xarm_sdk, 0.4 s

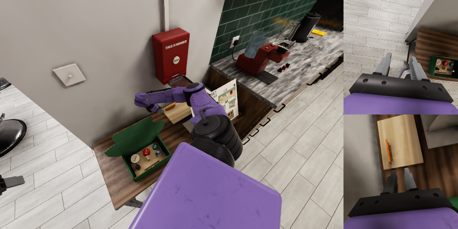R 462 -533 115, -24 -51 -82, -91 41 1, 22. L 578 148 365, 38 -19 -91, -43 -90 0, 50. Base. Head -59 53. Camera 89 -64 839, 31 -52 -80, -86 -51 0
right.set_servo_cartesian([461.5, -533.3, 115.4, 179.2, -34.4, -114.1])
right.set_gripper_position(201)
left.set_servo_cartesian([577.9, 147.7, 364.8, 179.7, -24.9, -25.3])
left.set_gripper_position(454)
base.move(0.0, 0.0, 0.0)
head.move(-59.0, 52.7)

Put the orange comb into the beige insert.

right.set_servo_cartesian([462.3, -607.3, 86.5, 179.9, -35.0, -113.9])
left.set_servo_cartesian([577.5, 147.5, 365.0, 179.7, -24.9, -25.3])
